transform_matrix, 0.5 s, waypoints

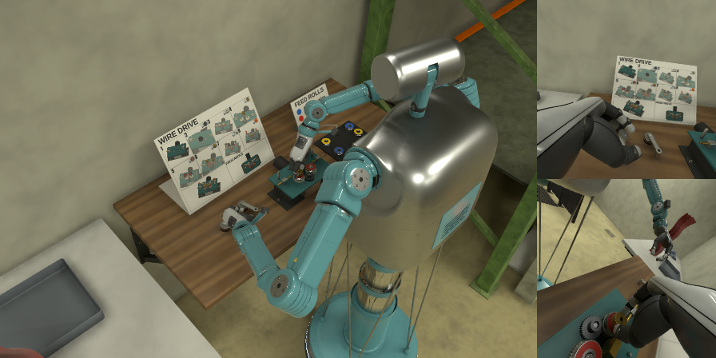R 401 18 116, 1 -1 -100, -20 98 -1, 8, tips 14 30 123, 16 64 125, 7 43 71. L 350 315 157, 26 -70 -67, -94 -34 0, 22, tips 15 -29 125, 24 -66 126, 6 -65 126. Base. Camera -483 970 1461, 50 -46 -73, -67 -74 0
right matrix: -0.979 -0.204 0.008 0.401 -0.204 0.979 -0.008 0.018 -0.006 -0.009 -1.000 0.116; gripper: 0.008; thumb: 0.014 0.030 0.123; index: 0.016 0.064 0.125; middle: 0.007 0.043 0.071
left matrix: 0.231 -0.939 0.256 0.350 -0.627 -0.345 -0.699 0.315 0.744 0.001 -0.668 0.157; gripper: 0.022; thumb: 0.015 -0.029 0.125; index: 0.024 -0.066 0.126; middle: 0.006 -0.065 0.126
base: 0.000 0.000 0.000

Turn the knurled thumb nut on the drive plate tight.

right matrix: -0.776 0.630 0.002 0.400 0.630 0.776 -0.002 0.019 -0.003 -0.001 -1.000 0.116; gripper: 0.000; thumb: 0.017 0.043 0.120; index: 0.017 0.050 0.121; middle: 0.007 0.044 0.065
left matrix: 0.232 -0.939 0.256 0.350 -0.625 -0.345 -0.700 0.315 0.745 0.002 -0.667 0.157; thumb: 0.015 -0.029 0.124
